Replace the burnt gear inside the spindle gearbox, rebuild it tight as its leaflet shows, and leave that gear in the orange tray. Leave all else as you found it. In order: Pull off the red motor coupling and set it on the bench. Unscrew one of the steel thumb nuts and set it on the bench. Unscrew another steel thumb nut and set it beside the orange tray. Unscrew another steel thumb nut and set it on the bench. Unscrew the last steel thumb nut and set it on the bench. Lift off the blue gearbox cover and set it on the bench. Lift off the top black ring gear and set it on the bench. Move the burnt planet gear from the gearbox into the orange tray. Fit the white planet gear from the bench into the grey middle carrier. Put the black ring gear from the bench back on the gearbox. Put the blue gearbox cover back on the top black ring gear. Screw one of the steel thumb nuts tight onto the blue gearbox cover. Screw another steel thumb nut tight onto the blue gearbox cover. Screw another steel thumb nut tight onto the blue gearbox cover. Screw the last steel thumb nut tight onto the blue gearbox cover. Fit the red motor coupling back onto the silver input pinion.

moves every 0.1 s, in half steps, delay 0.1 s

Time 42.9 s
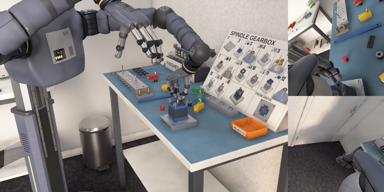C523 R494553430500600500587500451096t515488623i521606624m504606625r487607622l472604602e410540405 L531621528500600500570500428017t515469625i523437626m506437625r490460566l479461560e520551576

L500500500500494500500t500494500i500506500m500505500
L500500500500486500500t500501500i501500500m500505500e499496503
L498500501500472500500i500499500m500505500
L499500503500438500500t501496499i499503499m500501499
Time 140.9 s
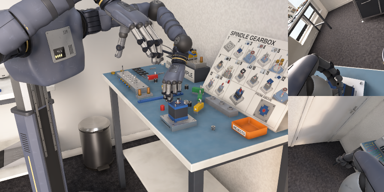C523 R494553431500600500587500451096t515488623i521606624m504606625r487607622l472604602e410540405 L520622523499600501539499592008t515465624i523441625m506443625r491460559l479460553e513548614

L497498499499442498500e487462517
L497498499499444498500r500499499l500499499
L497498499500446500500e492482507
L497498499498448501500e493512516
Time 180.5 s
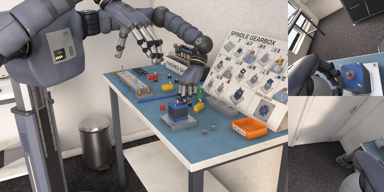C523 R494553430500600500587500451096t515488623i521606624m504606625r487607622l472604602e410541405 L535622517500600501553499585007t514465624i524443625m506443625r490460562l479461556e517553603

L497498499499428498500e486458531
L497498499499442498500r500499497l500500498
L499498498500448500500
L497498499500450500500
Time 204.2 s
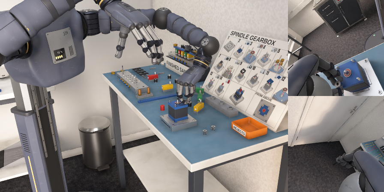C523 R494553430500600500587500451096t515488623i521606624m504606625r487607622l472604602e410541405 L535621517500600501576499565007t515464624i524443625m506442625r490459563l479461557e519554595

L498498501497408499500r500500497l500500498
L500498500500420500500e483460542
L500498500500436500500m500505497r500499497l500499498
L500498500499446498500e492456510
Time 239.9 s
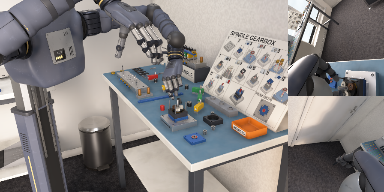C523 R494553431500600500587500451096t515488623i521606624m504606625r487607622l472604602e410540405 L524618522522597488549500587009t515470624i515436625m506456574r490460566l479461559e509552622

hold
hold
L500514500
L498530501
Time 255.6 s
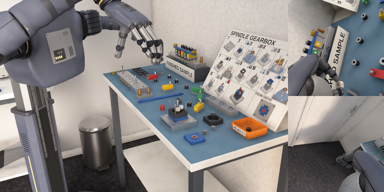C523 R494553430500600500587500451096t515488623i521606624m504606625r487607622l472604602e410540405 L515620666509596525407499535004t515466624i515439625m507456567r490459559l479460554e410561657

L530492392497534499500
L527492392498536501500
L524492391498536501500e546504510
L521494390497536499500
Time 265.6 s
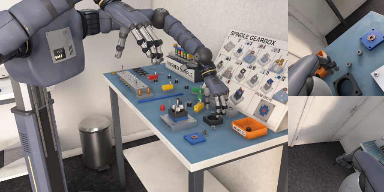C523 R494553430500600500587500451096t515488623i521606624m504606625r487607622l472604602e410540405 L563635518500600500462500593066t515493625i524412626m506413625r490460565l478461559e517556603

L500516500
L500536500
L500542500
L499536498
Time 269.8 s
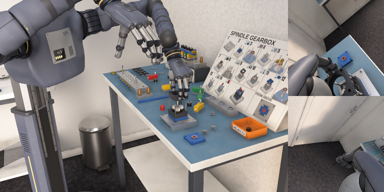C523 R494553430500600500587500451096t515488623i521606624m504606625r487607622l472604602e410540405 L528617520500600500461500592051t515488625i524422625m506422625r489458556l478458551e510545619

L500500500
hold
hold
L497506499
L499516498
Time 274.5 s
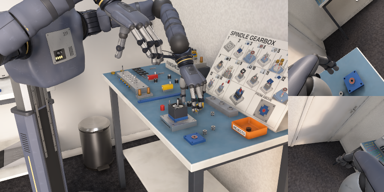C523 R494553430500600500587500451096t515488623i521606624m504606625r487607622l472604602e410540405 L536617492499600500461499592070t515496625i524411625m506411625r490460566l479460559e519543593

L513574462
L507578484
L503566498
L501542502
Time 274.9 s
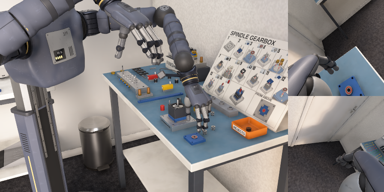C523 R494553430500600500587500451096t515488623i521606624m504606625r487607622l472604602e410540405 L539632485499600500461499592070t515496625i524411625m506411625r490460566l479460559e520551581

L499520503
L498506501
hold
L500500500
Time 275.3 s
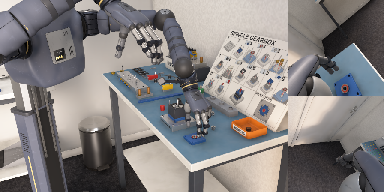C523 R494553430500600500587500451096t515488623i521606624m504606625r487607622l472604602e410540405 L539636485500600500461500592070t515496625i524411625m506411625r490460566l479460559e520554580

L500504500
L501522502
L501538502
L501540502
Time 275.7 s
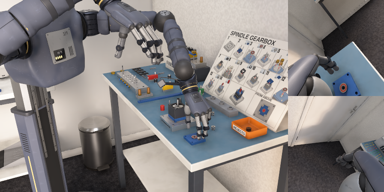C523 R494553430500600500587500451096t515488623i521606624m504606625r487607622l472604602e410540405 L539640485500600500461500592070t515496625i524411625m506411625r490460566l479460559e520556580

L498532501e499514494
L500518500e499506491
hold
hold
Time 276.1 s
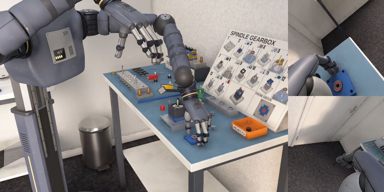C523 R494553430500600500587500451096t515488623i521606624m504606625r487607622l472604602e410540405 L539645485500600500461500592070t515496625i524411625m506411625r490460566l479460559e520559578

hold
Lt500497500i500504500m500504500
Lt500496500i500505500m500505500
Lt500496500i500505500
Lt500496500i500505500m500505500
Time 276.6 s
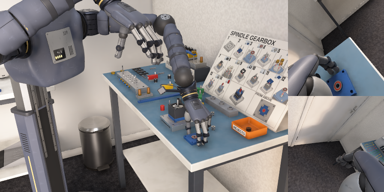C523 R494553430500600500587500451096t515488623i521606624m504606625r487607622l472604602e410540405 L539645485500600499461500592065t515494625i524414625m506412625r490460566l479460559e520559578

Lt500496500i500505500m500505500
Lt500501500i500505500m500505500
Li500505500m500505500
Li500505500m500505500
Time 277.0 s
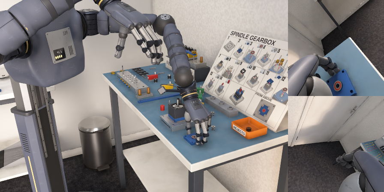C523 R494553430500600500587500451096t515488623i521606624m504606625r487607622l472604602e410540405 L539645485500600499461500592059t515491625i524420625m506416625r490460566l479460559e520559578

Li499500500m500505500
Lm500505500
Lm500505500
Lt500499500i500501500m500501500
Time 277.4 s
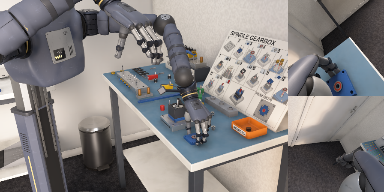C523 R494553430500600500587500451096t515488623i521606624m504606625r487607622l472604602e410540405 L539645485500600499461500592057t515493625i524421626m506421625r490460566l479460559e520559578

Lt500492500i500504500m500503500r500500499
Lt501485499i500508499m500506499r500500497l500500497
L499502503t501482498i499509498m500508498
L499494503i499509499m499509498r500500497
L499484503t501482498i499511499m499511498r500500497l501499498
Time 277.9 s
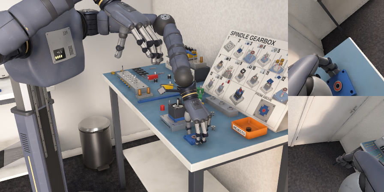C523 R494553430500600500587500451096t515488623i521606624m504606625r487607622l472604602e410540405 L539645485500600500461500592053t515490624i524422625m507422625r490460563l478460557e520559578

L500476500l501499498
L500472500r500499497l501499498
L500458500r500499497l500500498
L500442500
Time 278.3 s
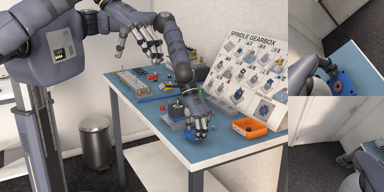C523 R494553430500600500587500451096t515488623i521606624m504606625r487607622l472604602e410540405 L539640485500600500461500592053t515491624i524423626m506423625r490460560l479459554e520557579

L499424503m500509498r500499498l500500498e499454514
L496410509e497446527
L488418535e494450545
L478438561r500499499l500499499e490464573
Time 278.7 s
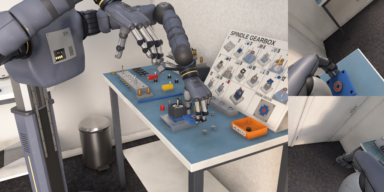C523 R494553430500600500587500451096t515488623i521606624m504606625r487607622l472604602e410540405 L538623487500600500461500592053t515491624i524423626m506423625r490459557l478459552e520548583

L471466582e485482585
L470488592e480494588
L469498594e474502590
L470500587e469504590
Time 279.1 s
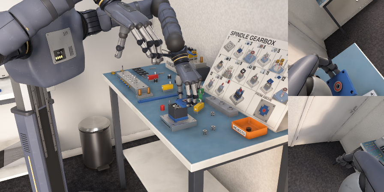C523 R494553431500600500587500451096t515488623i521606624m504606625r487607622l472604602e410540405 L532616505500600500461500592053t515491624i524423626m506423625r490458557l478458551e517543601

L476506570
L483510550
L490510527
L498508508
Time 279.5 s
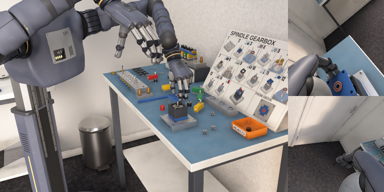C523 R494553431500600500587500451096t515488623i521606624m504606625r487607622l472604602e410540405 L528617519500600500461500592053t515491624i524423626m506423625r490458557l478458551e511544617

hold
hold
hold
hold
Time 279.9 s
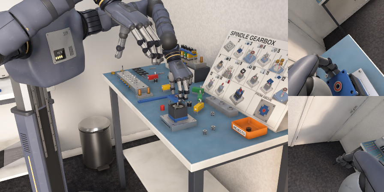C523 R494553430500600500587500451096t515488623i521606624m504606625r487607622l472604602e410540405 L528618519500600500461500592053t515491624i524423626m506423625r490458557l478458551e510545618

L501510497500502500500
L500520496
L501522497
L502520499
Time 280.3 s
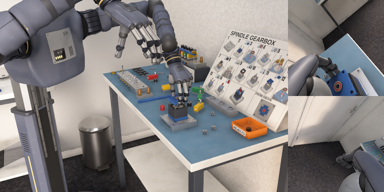C523 R494553430500600500587500451096t515488623i521606624m504606625r487607622l472604602e410540405 L528621519500600500462500593053t515491624i524423626m506423625r490458557l478458551e511546617

L498522501
L498520501
hold
L500502500
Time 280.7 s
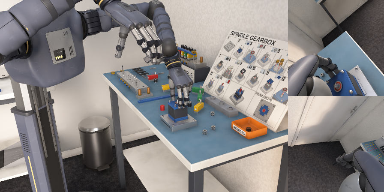C523 R494553430500600500587500451096t515488623i521606624m504606625r487607622l472604602e410540405 L528626519500600500462500593053t515491624i524423626m506423625r490458557l478458551e512548616

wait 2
Lt500486499i499507499m500507498r500499499
Lt500495500i500502500m500502500r500499500
Lt500501500i500499500m500499500r500501500
Lt500502500i500498500m500498500r500501500
Lt500503500i500497500m500497500
Lt500504500i500496500m500496500
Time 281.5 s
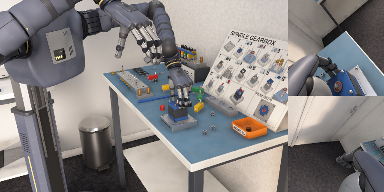C523 R494553430500600500587500451096t515488623i521606624m504606625r487607622l472604602e410540405 L528626519500600500462500592057t515493624i524421626m506421625r490458556l478458551e512548616

Lt500504500i500492500m500492500r500502503l500502504
Lt501500500r500501506l500501503
Lt500498500r500501505l501502505
Ll500500503
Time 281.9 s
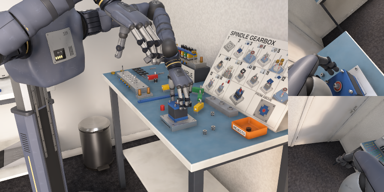C523 R494553430500600500587500451096t515488623i521606624m504606625r487607622l472604602e410540405 L528626519500600500462500592068t515496624i524413626m506413625r490460561l478460554e512548616

Lr500500502l500500503
L500498500r500500502l500500502
L500494500r500500502
L500486500r500500502l501500501
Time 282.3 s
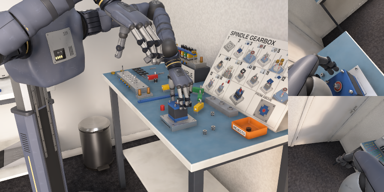C523 R494553430500600500587500451096t515488623i521606624m504606625r487607622l472604602e410540405 L528625519500600500462500592067t515494624i524413626m506413625r490460564l478460558e512548616

L500478500r500500502l501500501
L500472500
L500470500l500501501e497482499
L500480500
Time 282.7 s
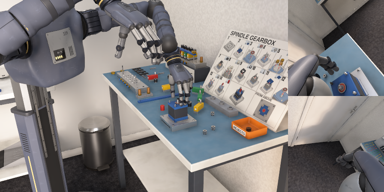C523 R494553430500600500587500451096t515488623i521606624m504606625r487607622l472604602e410540405 L528620519500600500462500592067t515494624i524413626m506413625r490460566l479461559e511546617

hold
hold
hold
L499488514500506500500t500491500i500507500m500508500
L500478535500512500500t500488500i500511500m500512500
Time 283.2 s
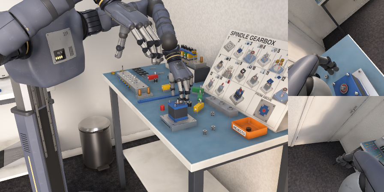C523 R494553430500600500587500451096t515488623i521606624m504606625r487607622l472604602e410540405 L528618519500600500463500593066t515494624i524413626m506413625r490460566l479461560e511545617

L500480560500518500500t500489500i500511500m500512500
L502490582500524500500t500490500i500512500m500512500
L503498596500528500500t500490500i500512500m500511500
L504508597500530500500t500491500i500506500m500505500
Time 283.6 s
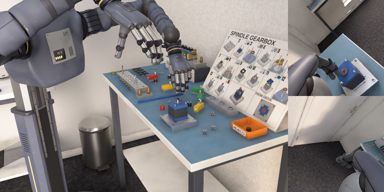C523 R494553430500600500587500451096t515488623i521606624m504606625r487607622l472604602e410540405 L528615534500600500477500597036t515480625i524428626m506429625r490460566l479461560e503546629

L502530587500532500500t500497500i500504500m500503500
L501554573500534500500t500501500
L502572547503532501500t500496499i500504499m500504499l500500499
L501578522503528501500t500498500i500501500m500501500l500499500e519508482
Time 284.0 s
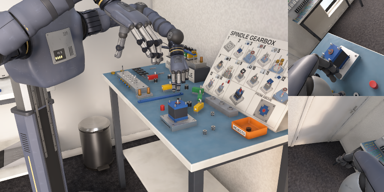C523 R494553431500600500587500451096t515488623i521606624m504606625r487607622l472604602e410540405 L528623552500600499501501600026t515475625i524434626m506434625r490460566l479461560e493551641

L500564507500522500500t500498500i500499500e525504479
L501544502499514498500e518504483
L500522500
Ll500501500
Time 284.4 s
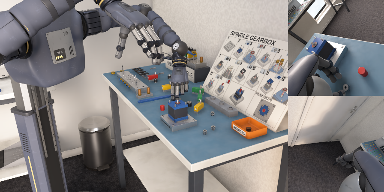C523 R494553430500600500587500451096t515488623i521606624m504606625r487607622l472604602e410540405 L529636554500600500515500599023t515472624i524434626m506435625r490460566l478460560e497553637

hold
hold
L500518500
L500538500
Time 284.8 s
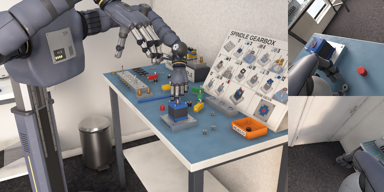C523 R494553430500600500587500451096t515488623i521606624m504606625r487607622l472604602e410540405 L529636554500600500515500599023t515472624i524434626m506435625r490460566l478461560e497553637

L498538501
L498528501
L501514502
L500504500
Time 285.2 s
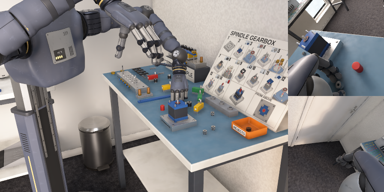C523 R494553430500600500587500451096t515488623i521606624m504606625r487607622l472604602e410540405 L528644554500600500515500599023t515472624i524434626m506435625r490460566l478461560e499555635

hold
hold
Lt500496500i500505500m500504500
Lt500495500m500505500
Lt500495500i500506500m500505500
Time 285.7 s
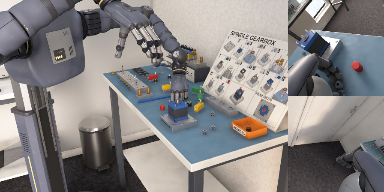C523 R494553430500600500587500451096t515488623i521606624m504606625r487607622l472604602e410540405 L528644554500600500515500599021t515472624i524435626m506435626r490460566l478461560e499555635

Lt500495500i500506500m500505500
Lt500496500i500506500m500505500
Lt500496500i500506500m500506500
Lt500497499i500502499m500502499
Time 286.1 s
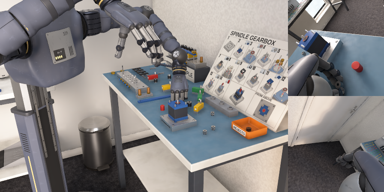C523 R494553430500600500587500451096t515488623i521606624m504606625r487607622l472604602e410540405 L528644554500600500515500599009t515466625i524442626m506442626r490460566l478461560e499555635

Lt500492497i499503498m500503498r500500499l501499499
Lt501488496i498504498m499504497r500500497l501499497
Lt501488496i499505498
L500498500i499507498m500506497r500500497l501500497
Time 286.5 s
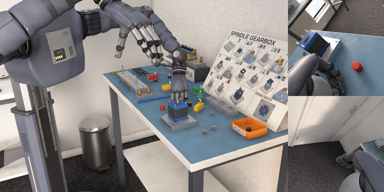C523 R494553430500600500587500451096t515488623i521606624m504606625r487607622l472604602e410540405 L528644554500600500515500599007t515465624i524443626m506443626r490460565l479461558e499555635

L500486500r500500497
L500472500500496500500l500500498
L500466500500476500500r500500497l500500498
L500464500500456500500
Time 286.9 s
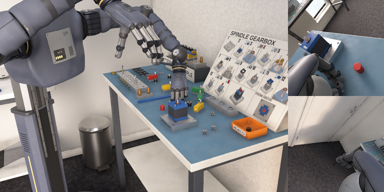C523 R494553430500600500587500451096t515488623i521606624m504606625r487607622l472604602e410540405 L529641554500600500514500599007t515465624i524444626m507443625r491460561l479460555e498554636

L498462501501444502500i498506498r500499497l500499498
L497462499501440502500
L499462498500440500500
L499462498500440500500r499499499l500499498
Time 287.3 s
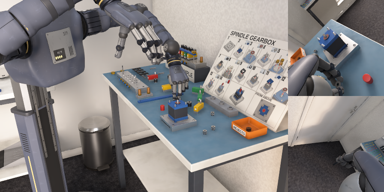C523 R494553431500600500587500451096t515488623i521606624m504606625r487607622l472604602e410540405 L528633554500600500475499597007t515465624i524443626m507443625r491459558l479460553e492553642

L501462497500438500500
L501462497500436500500
L500464493500430500500r500499499
L502464487502424499500
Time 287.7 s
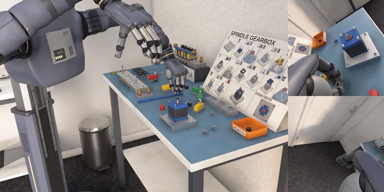C523 R494553430500600500587500451096t515488623i521606624m504606625r487607622l472604602e410540405 L528625553500600500434500575007t515465624i524443626m507443625r490458557l478459551e488553645

L504468479502418499500
L503472470500412500500
L503480461501408502500
L503488454503408501500
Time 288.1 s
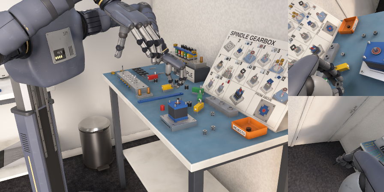C523 R494553431500600500587500451096t515488623i521606624m504606625r487607622l472604602e410540405 L529617549500600499403500523007t515465624i524443626m507443625r490458556l478459551e499551635

L504494447503408501500e581488353
L503498442503408501500e564494352
L502502441503408501500e545496360
L500504444501412502500e527478364
